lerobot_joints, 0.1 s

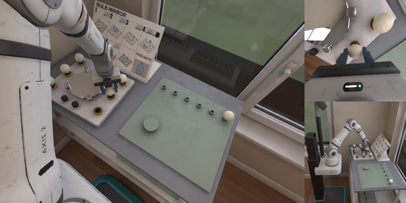R joints -32 38 109 0 33 160, 493 274 80, 1 0 -100, 79 -61 0, 45. Torso joints 480. Base. Camera 205 -106 671, 50 26 -82, 56 -82 8
{"j1.pos": -32.3, "j2.pos": 38.1, "j3.pos": 108.6, "j4.pos": -0.1, "j5.pos": 32.9, "j6.pos": 159.9, "grip.pos": 41, "t1.pos": 480.0, "forward.pos": 0.0, "left.pos": 0.0, "turn_left.pos": 0.0}

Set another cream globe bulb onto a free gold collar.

{"j1.pos": -32.5, "j2.pos": 38.4, "j3.pos": 108.7, "j4.pos": -0.5, "j5.pos": 32.6, "j6.pos": 166.7, "grip.pos": 52, "t1.pos": 479.8, "forward.pos": 0.0, "left.pos": 0.0, "turn_left.pos": 0.0}
